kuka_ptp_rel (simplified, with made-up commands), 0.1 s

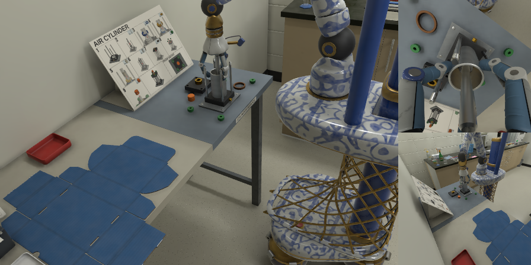R joints 8 20 32 114 -13 51 -61, 435 135 941, -1 0 -100, -3 100 0, 52, tips 0 -32 146, 31 17 146, -29 17 146. Torso joints 506. Base. Camera -215 1106 1580, 49 -62 -61, -82 -56 -10

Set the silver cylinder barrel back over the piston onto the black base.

GRIP(48.6)
SET_thumb({thumb_x 0.0, thumb_y -16.2, thumb_z 5.4})
SET_index({index_x 23.4, index_y 11.7, index_z 8.6})
SET_middle({middle_x -22.7, middle_y 10.5, middle_z 8.1})
